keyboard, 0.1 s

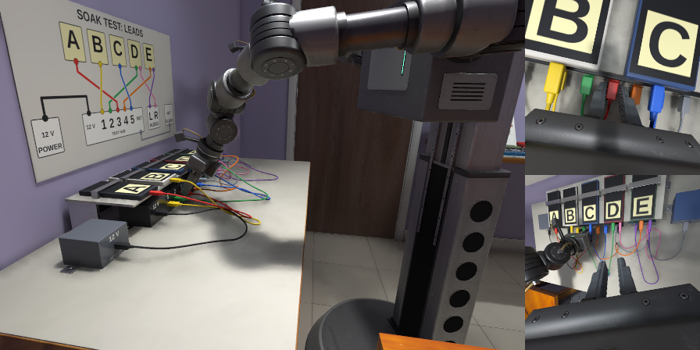R -71 17 1003, -37 87 -32, -8 31 95, 17. L -207 283 792, -49 87 9, 17 0 98, 21. Base. Camera 321, 0 29 96, 100 -2 0

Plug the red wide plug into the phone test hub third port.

L> r1 z9
